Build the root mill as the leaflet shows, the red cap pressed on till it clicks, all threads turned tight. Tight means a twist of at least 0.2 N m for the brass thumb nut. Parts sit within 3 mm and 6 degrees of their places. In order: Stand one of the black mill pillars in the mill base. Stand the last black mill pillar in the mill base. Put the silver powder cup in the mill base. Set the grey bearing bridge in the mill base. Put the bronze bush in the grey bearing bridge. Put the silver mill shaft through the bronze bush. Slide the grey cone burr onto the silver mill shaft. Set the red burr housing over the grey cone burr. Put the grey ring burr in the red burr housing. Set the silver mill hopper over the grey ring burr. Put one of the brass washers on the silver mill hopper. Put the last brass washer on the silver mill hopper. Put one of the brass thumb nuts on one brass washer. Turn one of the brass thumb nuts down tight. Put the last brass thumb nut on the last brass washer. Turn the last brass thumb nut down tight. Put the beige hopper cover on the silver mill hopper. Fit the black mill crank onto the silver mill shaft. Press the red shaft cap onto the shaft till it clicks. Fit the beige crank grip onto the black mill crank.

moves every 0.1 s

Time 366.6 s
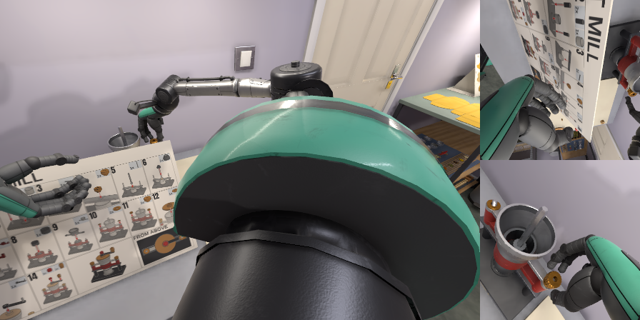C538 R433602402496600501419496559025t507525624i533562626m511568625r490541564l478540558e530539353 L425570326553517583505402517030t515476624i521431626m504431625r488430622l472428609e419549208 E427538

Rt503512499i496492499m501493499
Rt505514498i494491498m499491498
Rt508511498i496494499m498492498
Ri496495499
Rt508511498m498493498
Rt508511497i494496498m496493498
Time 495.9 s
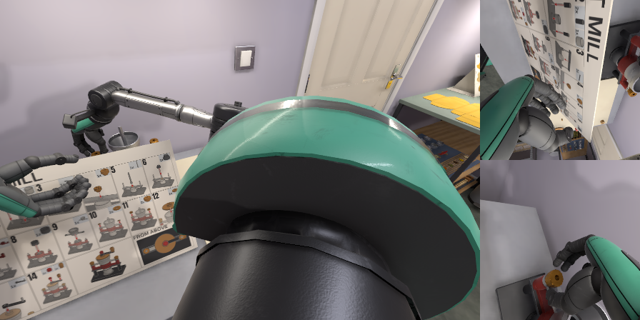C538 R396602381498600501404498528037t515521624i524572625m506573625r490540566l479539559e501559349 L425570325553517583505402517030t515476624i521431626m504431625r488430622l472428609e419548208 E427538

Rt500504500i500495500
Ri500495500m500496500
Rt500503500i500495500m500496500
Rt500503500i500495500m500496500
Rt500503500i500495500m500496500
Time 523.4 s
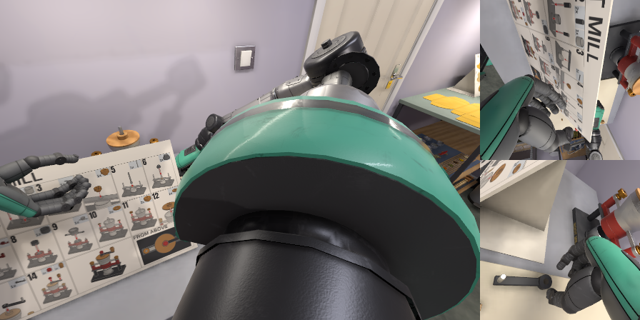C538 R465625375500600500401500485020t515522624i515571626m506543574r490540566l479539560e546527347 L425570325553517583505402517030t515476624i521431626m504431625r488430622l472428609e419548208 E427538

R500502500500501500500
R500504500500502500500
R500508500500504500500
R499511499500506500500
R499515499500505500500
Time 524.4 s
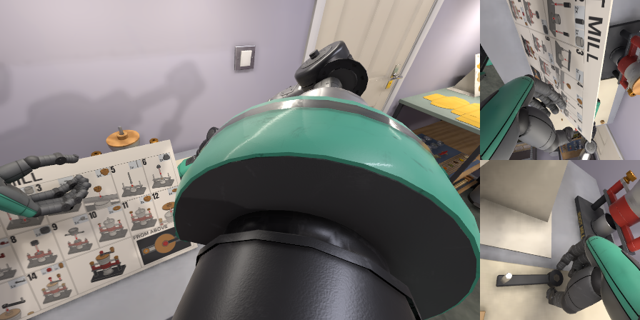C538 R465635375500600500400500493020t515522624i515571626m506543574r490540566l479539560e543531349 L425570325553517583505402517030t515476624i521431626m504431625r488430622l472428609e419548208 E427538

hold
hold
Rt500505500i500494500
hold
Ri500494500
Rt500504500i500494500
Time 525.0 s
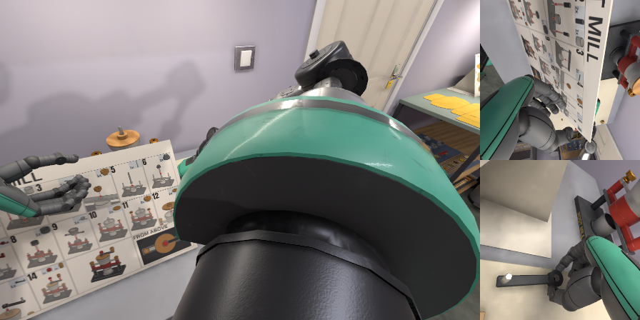C538 R465635375500600500400500493013t515527624i515566626m506543574r490540566l479539560e543531349 L425570325553517583505402517030t515476624i521431626m504431625r488430622l472428609e419548208 E427538

Ri500494500
Rt500504500i500498499
Rt501507498i502491497m500500499r500500499l500500499
Rt502515495i503483494m500500497r500500497l501500497
Rt502522492i504477491
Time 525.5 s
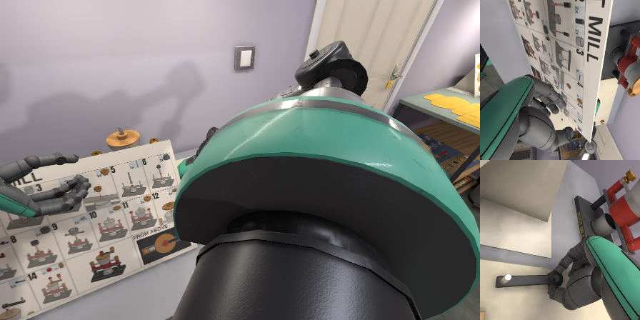C538 R465635375500600500400500493009t515529624i516562625m506544573r491540565l479539558e543531349 L425570325553517583505402517030t515476624i521431626m504431625r488430622l472428609e419548208 E427538

Rm500500497r500500497l501501497
Rm500500497r500500497l501500497
Ri503478491m500500497l500500498
Rm500500497r499500497l500500498
hold
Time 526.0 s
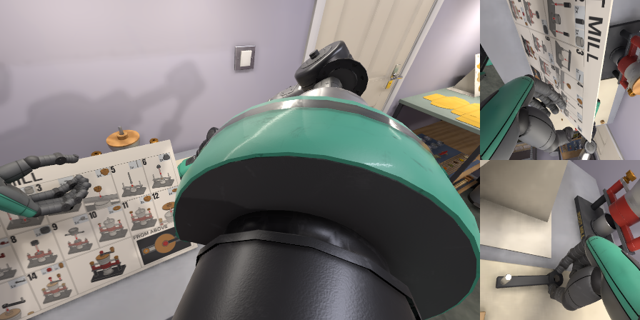C538 R465635375500600500400500493008t515530624i515562625m506544568r490540560l479539554e543531349 L425570325553517583505402517030t515476624i521431626m504431625r488430622l472428609e419548208 E427538

Rm500500497r500501497l500501498
hold
Rm500500497r500501498l500501498
hold
R500499500
Rm500501498r500501499l500501499
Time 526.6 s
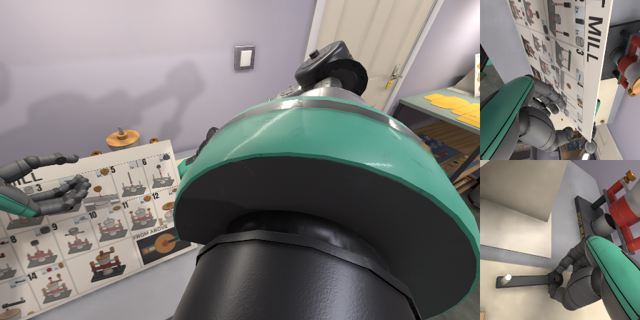C538 R465635375500600500400500493008t515530624i515562625m506544564r490541557l478541551e543531349 L425570325553517583505402517030t515476624i521431626m504431625r488430622l472428609e419548208 E427538

R500498500
R500496499
R500492499r499502499
R500488500501500500500
R500487500
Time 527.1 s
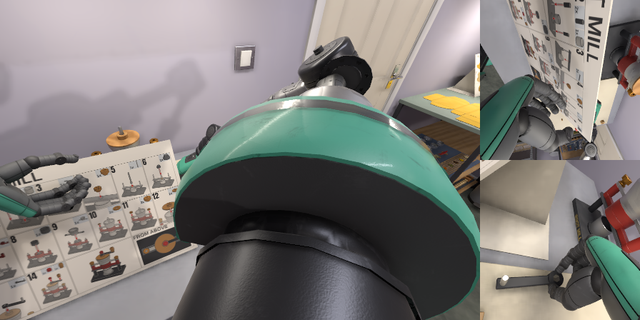C538 R465631375500600501400500493009t515530624i515562625m506545562r490543556l478542551e544529348 L425570325553517583505402517030t515476624i521431626m504431625r488430622l472428609e419548208 E427538

R500490500
R500494499
hold
hold
R500499500
hold
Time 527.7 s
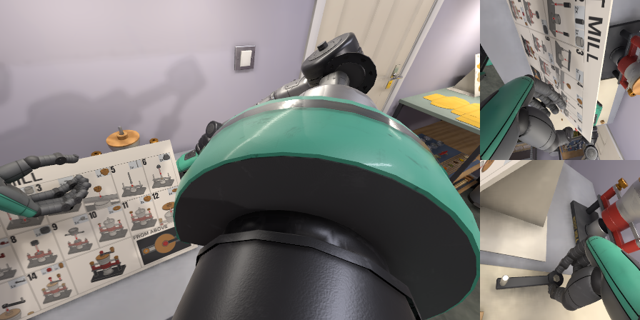C538 R465629375500600501400500493009t515530624i515562625m506545562r490543556l478542551e545528348 L425570325553517583505402517030t515476624i521431626m504431625r488430622l472428609e419548208 E427538

R500496500
R500491500
R496481501499502500500
R491471503499505500500
R485462505499508501500e499479496
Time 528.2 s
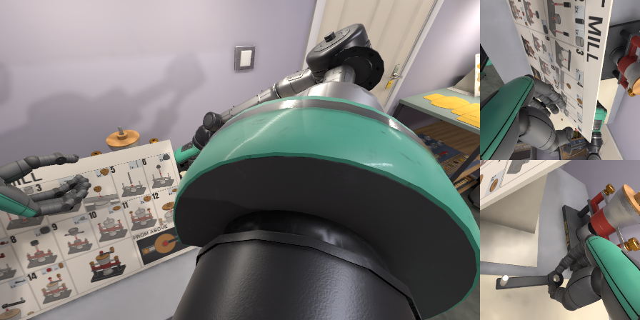C538 R462620376500600500400500498009t515530624i515562625m506545562r490543556l478542551e546524346 L425570325553517583505402517030t515476624i521431626m504431625r488430622l472428609e419548208 E427538

R479456507498510501500e495478497
R475454508498512500500e493480498
R473455509498512500500e492483498
R471456510499512501500
R470458511499512501500
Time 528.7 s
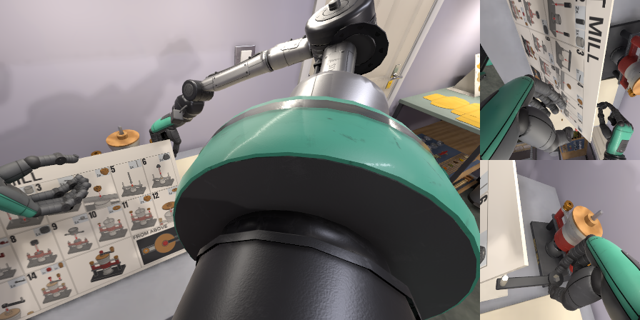C538 R449597381499600497402499518009t515530624i515562625m506545562r490543556l478542551e543514345 L425570325553517583505402517030t515476624i521431626m504431625r488430622l472428609e419548208 E427538

R468457511499513502500
R467459510498513502500
R466461511498512501500
R464463512499512501500e474492504
R462467513499512502500e469490503
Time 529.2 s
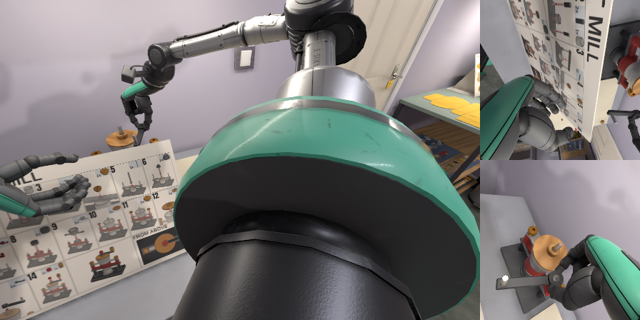C538 R432578387496600495408498540009t515530624i515562625m506545562r490543556l478542551e533510347 L425570325553517583505402517030t515476624i521431626m504431625r488430622l472428609e419548208 E427538

R460472513499512502500e464489502
R461484512500510502500e461491501
R464497510500507502500
R473508508500504501500
R485511505
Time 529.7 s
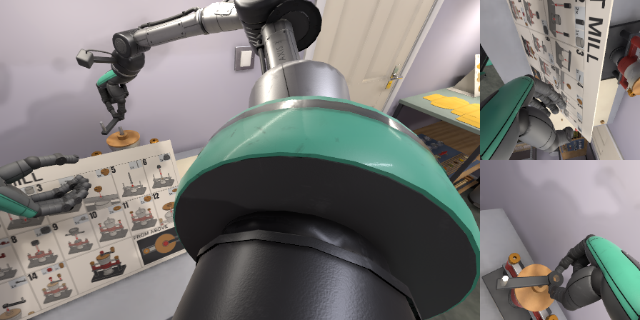C538 R416575393494600494415498552009t515530624i515562625m506545562r490543556l478542551e514507348 L425570326553517583505402517030t515476624i521431626m504431625r488430622l472428609e420548208 E427538

R494509502
hold
hold
hold
hold
R500500500
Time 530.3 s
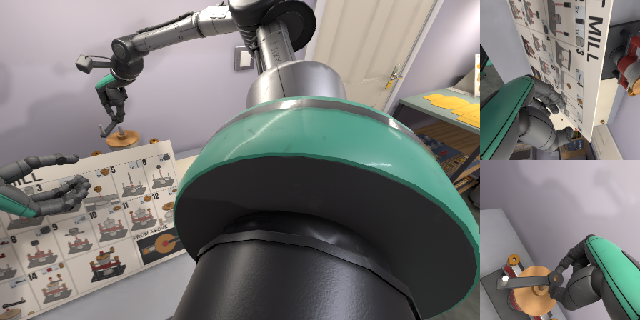C538 R415577393494600495415497552009t515530624i515562625m506545562r490543556l478542551e512508348 L425570326553517583505402517030t515476624i521431626m504431625r488430622l472428609e419548208 E427538

R500501500
R501503499499500500500
R501504498
R501504498499501499500t503521493i504478492
R501505499499501499500
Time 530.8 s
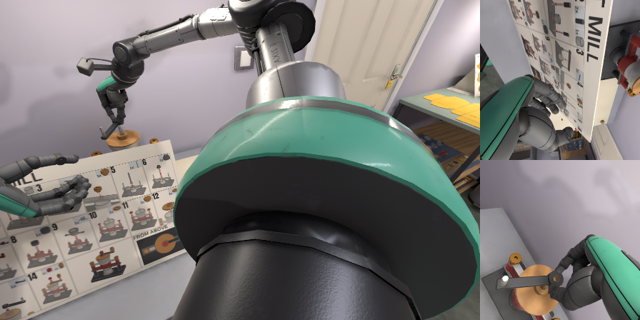C538 R415578392494600494415498552009t515530624i515562625m506545562r490543556l478542551e512509348 L425570325553517583505402517030t515476624i521431626m504431625r488430622l472428609e419548208 E427538

R501505499
R501505499
R501505499
R500505500
R500505500
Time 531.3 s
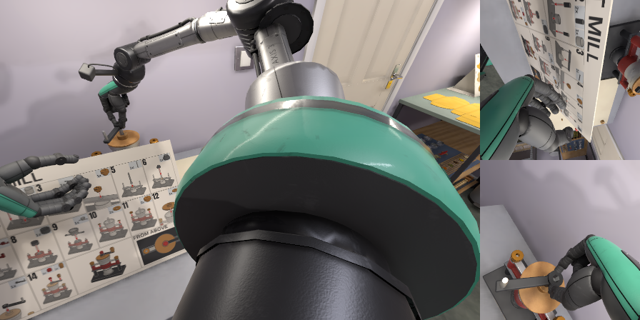C538 R415581392494600493415499553009t515530624i516561626m506545562r490543556l478542551e512509349 L425570325553517583505402517030t515476624i521431626m504431625r488430622l472428609e419548208 E427538

R500504500
R500505500
R500505500
R500505499t504522492
R500504499
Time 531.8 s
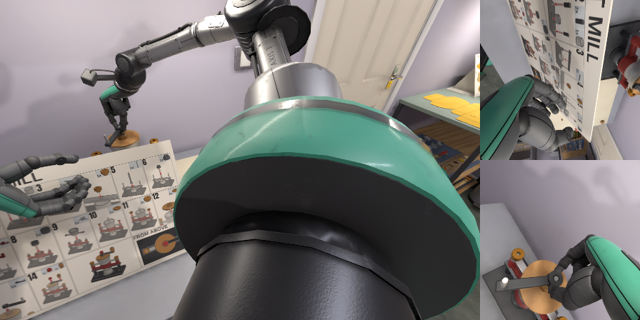C538 R415584392494600493415499553009t515530624i516561626m506545562r490543556l478542551e511510349 L425570325553517583505402517030t515476624i521431626m504431625r488430622l472428609e419548208 E427538

R500505500
R500505500
R501504500
R501503499
R500502499
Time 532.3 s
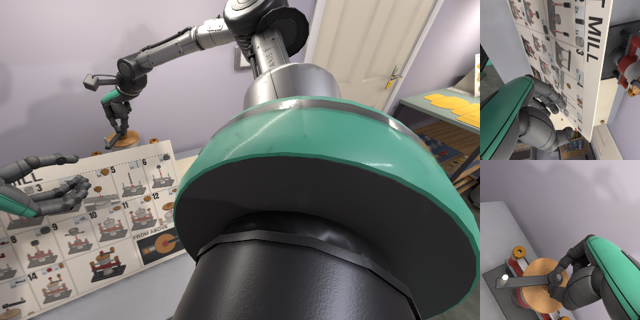C538 R415587392494600493415499553008t516530624i516562626m506545562r490543556l478542551e511511349 L425570325553517583505402517030t515476624i521431626m504431625r488430622l472428609e419548208 E427538

hold
R500500500
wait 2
Rt501511497i501488496
Rt499500500i500499500
Rt500499500i500501500
Rt500499500i500502500
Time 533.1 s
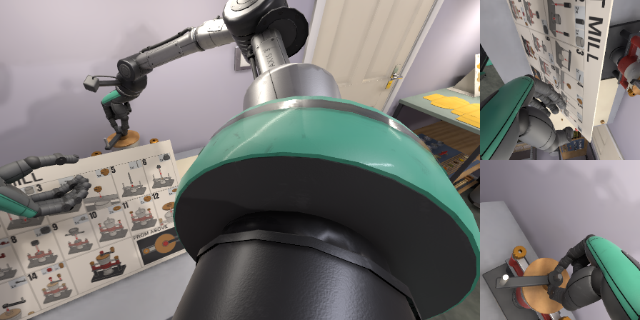C538 R415587392494600493415499553011t515528624i516563626m506545562r490543556l478542551e510511349 L425570326553517583505402517030t515476624i521431626m504431625r488430622l472428609e419549208 E427538

Rt500499500i500502500
Rt500498500i500502500
Rt500495500i500506500m500499504r500498504l500499503
Ri499505499m500499506r500499504
Rt500499500m500500507r500498507l501498506
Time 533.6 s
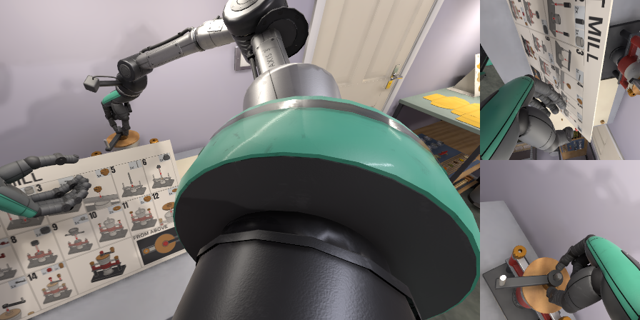C538 R415587392494600493415499553018t515523624i516569626m506544566r490542559l478541553e510511349 L425570325553517583505402517030t515476624i521431626m504431625r488430622l472428609e419548208 E427538

Ri499501500m500500506r500500504l500499503
Rt500501500m500500505r500501503l500500503
Rm500499503r500500502l500500502
Rm500500502r500500502
Rl501500501
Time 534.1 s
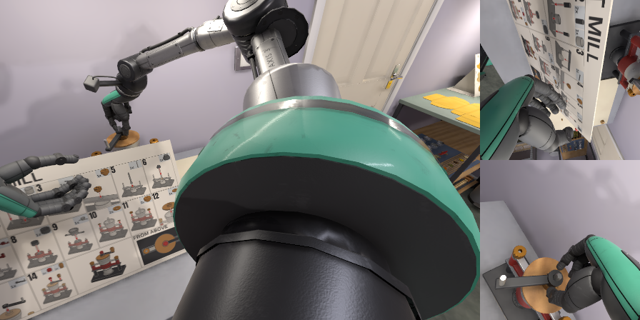C538 R415587392494600493415499553018t515524624i515570626m507543573r490541564l478540558e510511349 L425570325553517583505402517030t515476624i521431626m504431625r488430622l472428609e419548208 E427538

R500496500r500499501l501500501
R500489500m500500501r500499501
R500484500
R500483499r500500501l500499501
R500486499
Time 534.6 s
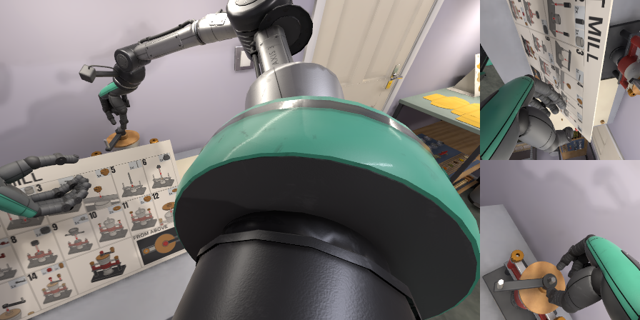C538 R415581392494600493415499553018t515524624i515570626m507543574r490541566l479539559e512510349 L425570325553517583505402517030t515476624i521431626m504431625r488430622l472428609e419549208 E427538

hold
hold
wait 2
Rt499499501i500501500m500500501
Rt499491502i501510502m499501510
Rt499479502i503522502m498513534
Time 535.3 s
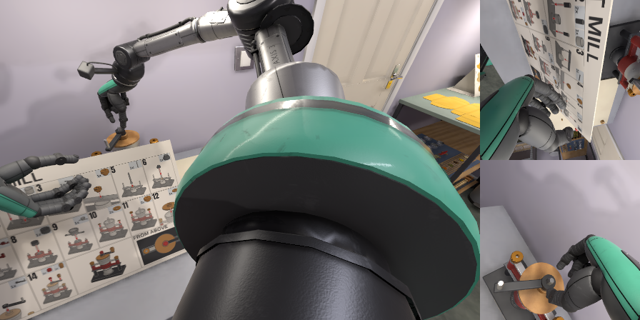C538 R415580392494600493415499553022t515521625i515574626m506543577r490541566l478539560e512510349 L425570325553517583505402517030t515476624i521431626m504431625r488430622l472428609e419548208 E427538

Rt501474500i506529499m497541546
Rt501474497i506522497m500560536
Ri506513497m502540516
Rm502522501
Rm501509499
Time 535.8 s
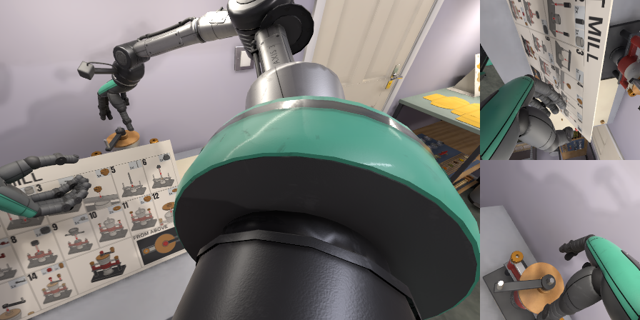C538 R415580392494600493415499553096t515489623i524605625m506599626r490541566l478539560e512510349 L425570325553517583505402517030t515476624i521431626m504431625r488430622l472428609e419548208 E427538

hold
R504500501t500505501i500494501m500493500e502498499
R510502502t500510501i500489501m500488500
R521505504500501500500t500514501i500490500m500488500
R534508506500504500500t499512500m500489500
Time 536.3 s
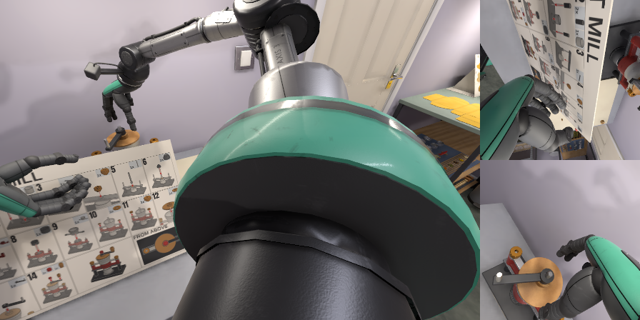C538 R419581393494600493415499553080t516499625i524593626m506594625r490541566l478539560e516509349 L425570325553517583504402517030t515476624i521431626m504431625r488430622l472428609e420548208 E427538

R545511508500508500500t499511500i500493499m500488500e532493496
R552513509501511499500t500512500i500490500m500488500e529484491
R555514510501512498500t500512500i500489500m500488500e524478487
R555515509500513498500t500510500i500489500m500489500e518477485
R555514509500513498500t500509500i500489500m500495500e512475483
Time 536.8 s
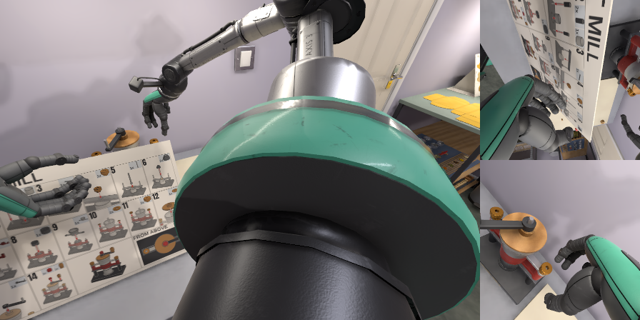C538 R444588397494600495426499567045t515517625i524579626m506575625r490541566l478539560e529502344 L425570326553517583505402517030t515476624i521431626m504431625r488430622l472428609e419549208 E427538

R555514509501513498500t500502500i500495500m500497500
R556513509501513499500t500503500i500496500
R555514509501513499500t500502499m500497499
R555513509501512498500t501507499i500495499m500495499r500500498l501501498
R555513509500512498500t500501500i500499500m501500500r500499500l501500500
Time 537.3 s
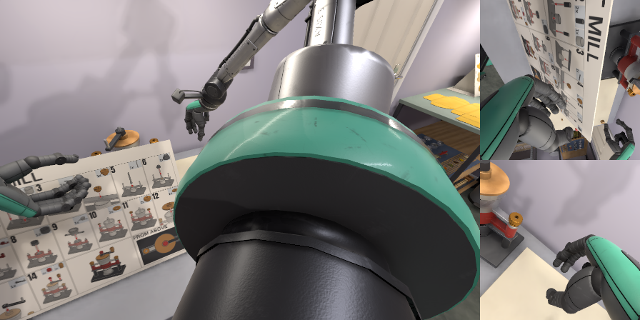C538 R472596402495600498443499582032t515523624i524571625m506570625r490541566l479539559e531491336 L425570325553517583505402517030t515476624i521431626m504431625r488430622l472428609e419548208 E427538

R554513509500513499500m500502501
R554513509500513499500r500500501l500500501
R555512509501512498500
R555512509501512498500
R555512509501513498500
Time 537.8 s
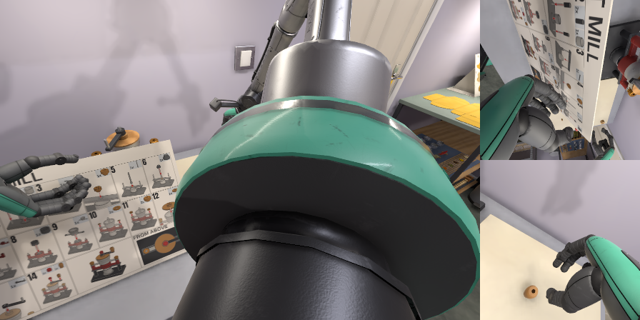C538 R501603406496600499463499593034t515523624i524571626m506572626r490540566l479539560e528489335 L425570325553517583505402517030t515476624i521431626m504431625r488430622l472428609e419548208 E427538

R555513509500513499500e506507505
R554513509500513499500e513510506
R554513510500512498500e513512507
R555514510500512498500e509513508
R554516509500513498500e510516509
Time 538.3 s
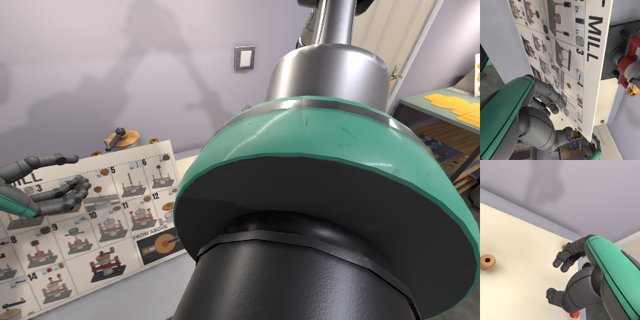C538 R529610411498600499484500599034t515523624i524571626m506572626r490540566l479539560e533494338 L425570326553517583505402517030t515476624i521431626m504431625r488430622l472428609e419549208 E427538

R552518509501513499500
R551521510501513498500
R548525510500510498500
R542529508500507499500
R530527506
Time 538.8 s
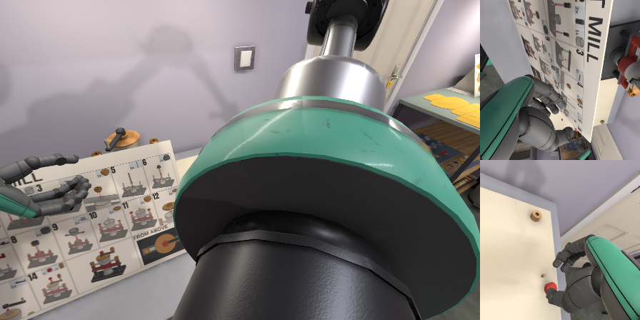C538 R553623415499600499503501600034t515523624i524571626m506572626r490540566l479539560e540507343 L425570325553517583505402517030t515476624i521431626m504431625r488430622l472428609e419549208 E427538

R517521504
R506512502
R501505500
hold
hold
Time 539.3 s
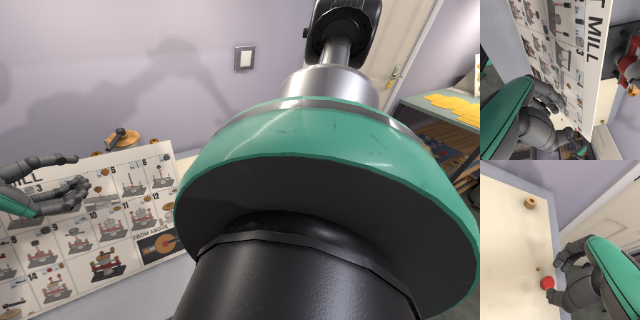C538 R558629416500600500504500600034t515523624i524571626m506572626r490540566l479539560e541513346 L425570325553517583505402517030t515476624i521431626m504431625r488430622l472428609e420549208 E427538

R500500500
R500502500
R500504500500501500500
R501508499
R501513499
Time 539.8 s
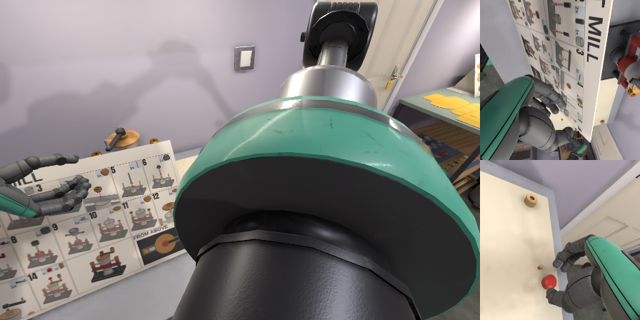C538 R558632416500600500505500600034t515523624i524571626m506572626r490540566l479539560e541514346 L425570326553517583505402517030t515476624i521431626m504431625r488430622l472428609e419549208 E427538

R501514499
R500512500
R500506501
R500503500
hold
hold
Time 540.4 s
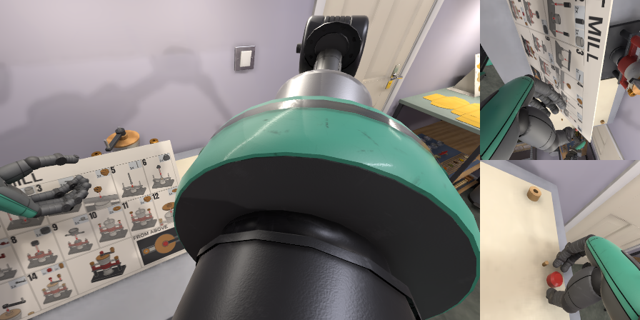C538 R558636416500600500505500600034t515523624i524571626m506572626r490540566l479539560e540519348 L425570326553517583505402517030t515476624i521431626m504431625r488430622l472428609e419549208 E427538

hold
Rt500505500i500494500m500494500
hold
Rt500505500i500494500m500494500
Rt500504500i500494500m500494500
Rt500504500i500494500m500494500
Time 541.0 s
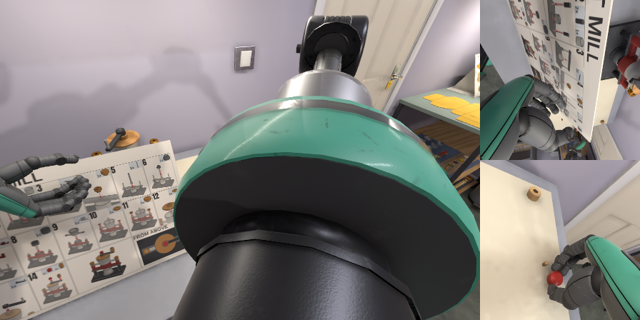C538 R558636416500600500505500600020t515528625i524563626m506563626r490540566l479539560e540519348 L425570326553517583505402517030t515476624i521431626m504431625r488430622l472428609e419549208 E427538

Rt500502500m500494500
Rt500504499i499497499m500498499
Rt501514496i499493497m500495497r500500498l500500498
Rt502523492i498490496m500492495r500500497l501500497
Rt503524492i498489496m500490495r500500497
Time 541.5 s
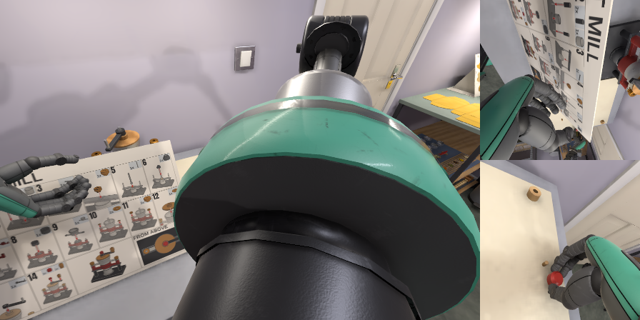C538 R558636416500600500505500600016t515530624i524561625m506561625r490540564l479539557e540519348 L425570325553517583505402517030t515476624i521431626m504431625r488430622l472428609e419549208 E427538

Ri498488496m500489495r500500497l501501497
Rr500500497
Rr500500497l500500498
Rr500500497l500500498
hold
Rr500501497l500501498
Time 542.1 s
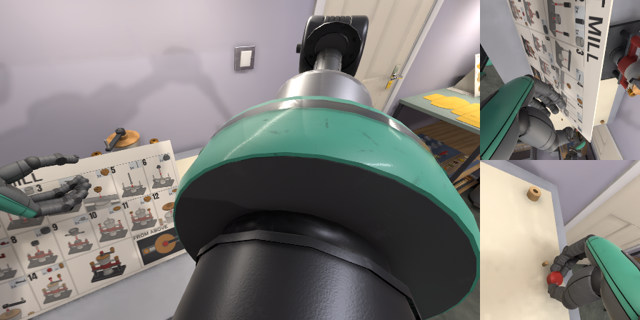C538 R558636416500600500505500600016t515530624i525560625m507561625r490540559l479540553e540519348 L425570326553517583505402517030t515476624i521431626m504431625r488430622l472428609e419549208 E427538

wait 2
R500499500r500501499l500501499
hold
R500498500
R500496499r499501499
R500492499
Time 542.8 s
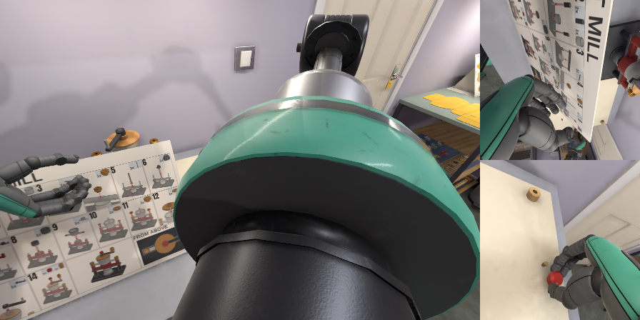C538 R558635416500600500505500600016t515530624i525560625m507561625r490542557l478542551e540518347 L425570325553517583505402517030t515476624i521431626m504431625r488430622l472428609e419549208 E427538

R500488499
R500488500
R500490500
R500494499
hold
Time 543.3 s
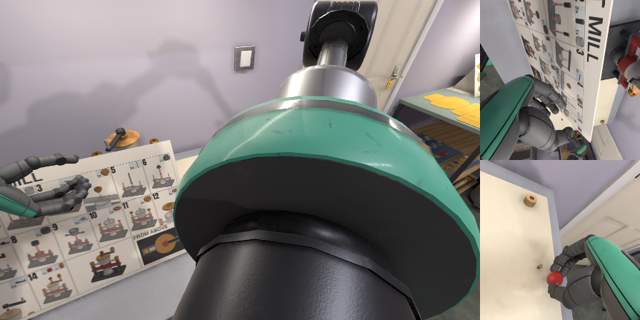C538 R558630416500600500505500600016t515530624i525560625m507561625r490542556l478542551e541514346 L425570326553517583505402517030t515476624i521431626m504431625r488430622l472428609e419549208 E427538

R500499500
hold
hold
R498494500
R494487499500499500500
R484477498500497500500
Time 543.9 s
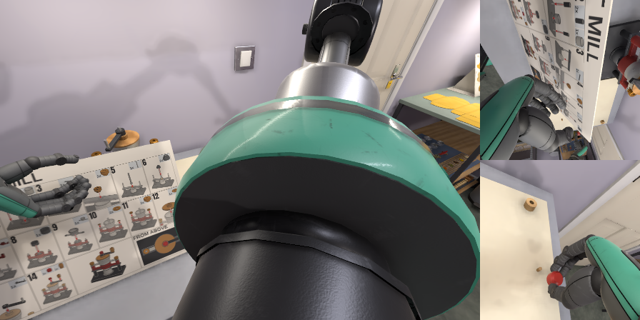C538 R556627416500600500504500600016t515530624i525560625m507561625r490542556l478542551e541512345 L425570325553517583505402517030t515476624i521431626m504431625r488430622l472428609e419549208 E427538

R474471496500495500500
R463468495500492500500
R456469494500490500500t504523492m499490496r500501499
R452472493500489500500
R451475492500488500500
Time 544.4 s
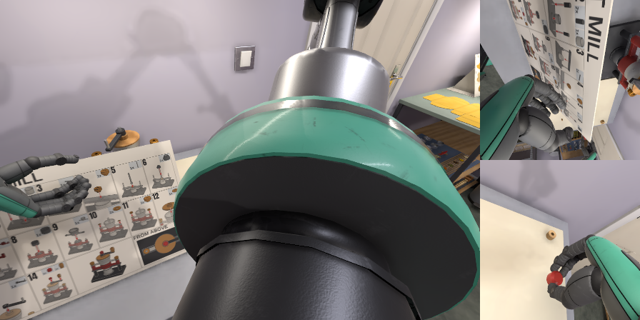C538 R536611413500600501489499599016t516530624i525561626m506561625r490543556l478542551e536497339 L425570326553517583505402517030t515476624i521431626m504431625r488430622l472428609e419549208 E427538

R450478491499488500500
R449479491499488500500
R448480491500488501500
R448481490500488501500
R448482490500488501500
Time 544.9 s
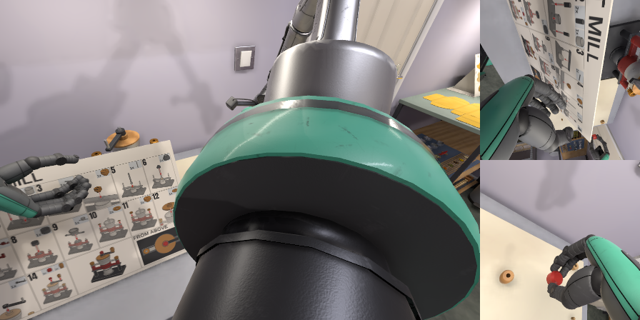C538 R510601409500600501468499595015t516530624i525561626m506561625r490543556l478542551e531489334 L425570326553517583505402517030t515476624i521431626m504431625r488430622l472428609e419549208 E427538

R448483490500488500500
R448483490500488500500
R448483490499488501500
R448481491499488501500
R449481491500488501500
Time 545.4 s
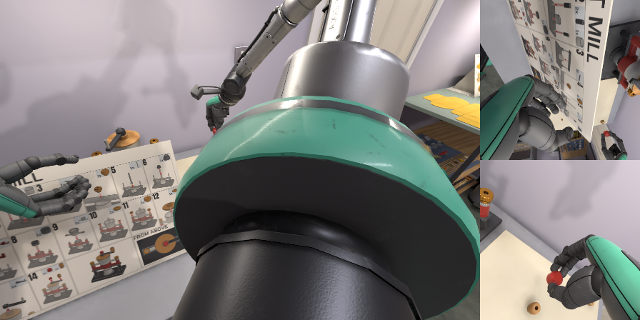C538 R483591404500600501448499586015t516530624i525561626m506561625r490543556l478542551e535488332 L425570326553517583505402517030t515476624i521431626m504431625r488430622l472428609e419549208 E427538

R450481491500488500500e501507505
R449481491500488500500e499508507
R448481490500488501500
R448480491500488501500
R449481491500489501500
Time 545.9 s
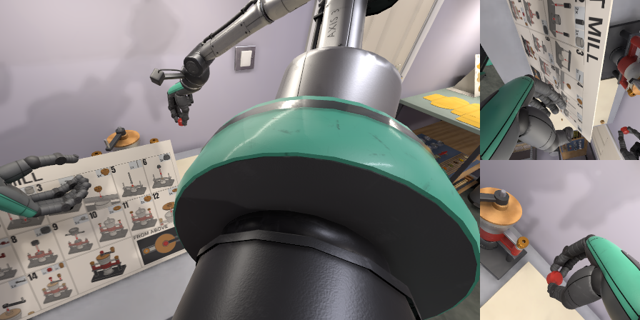C538 R457581400500600501431499573015t516530624i525561626m506561625r490543556l478542551e535493337 L425570326553517583505402517030t515476624i521431626m504431625r488430622l472428609e419548208 E427538

R449481491500489501500
R448482490500488500500e483516515
R447484490500488500500t502523492e478516515
R446488490500488501500e472516514
R447492490500489501500e468515512
